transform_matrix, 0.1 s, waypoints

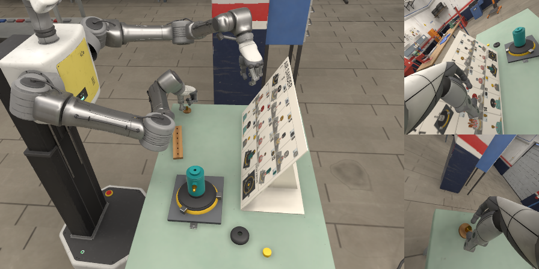R 452 260 27, 0 0 -100, 50 87 0, 12, tips 16 30 122, 18 71 123, 7 48 80, -11 43 71. L 731 140 254, 0 0 -100, -54 84 0, 15, tips 16 -29 122, 18 -72 124, 7 -47 80, -11 -44 71. Base. Camera 729 -917 910, -13 74 -66, 99 14 -4
right matrix: -0.867 0.498 0.000 0.452 0.498 0.867 -0.005 0.260 -0.002 -0.004 -1.000 0.027; gripper: 0.012; thumb: 0.016 0.030 0.122; index: 0.018 0.071 0.123; middle: 0.007 0.048 0.080; ring: -0.011 0.043 0.071
left matrix: -0.841 -0.542 0.000 0.731 -0.542 0.841 0.000 0.140 0.000 0.000 -1.000 0.254; gripper: 0.015; thumb: 0.016 -0.029 0.122; index: 0.018 -0.072 0.124; middle: 0.007 -0.047 0.080; ring: -0.011 -0.044 0.071
base: 0.000 0.000 0.000

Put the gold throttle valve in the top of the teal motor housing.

right matrix: -0.871 0.491 -0.003 0.451 0.491 0.871 -0.003 0.260 0.001 -0.004 -1.000 0.017; gripper: 0.013; thumb: 0.016 0.031 0.122; index: 0.018 0.071 0.124; middle: 0.006 0.047 0.080
left matrix: -0.841 -0.541 0.002 0.731 -0.541 0.841 -0.003 0.140 0.000 -0.004 -1.000 0.254; gripper: 0.014
